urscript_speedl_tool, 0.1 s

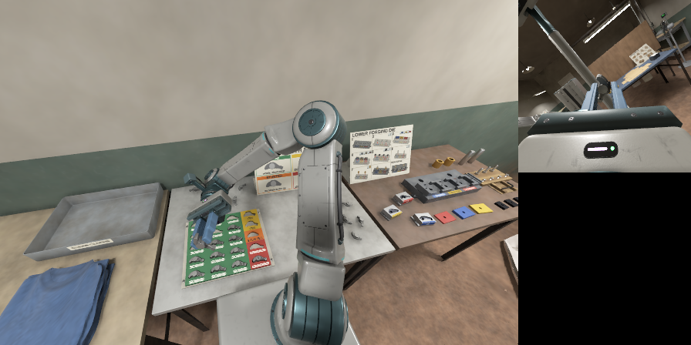R -128 383 192, 3 -18 -98, -83 54 -13, 23. Base. Camera 787, 0 68 73, 100 0 0

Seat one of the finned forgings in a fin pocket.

speedl(in_tool([-0.108, 0.021, -0.118, -0.53, -0.38, 0.21]), a=5)
rq_move(255)
set_base([0.000, 0.000, 0.00])
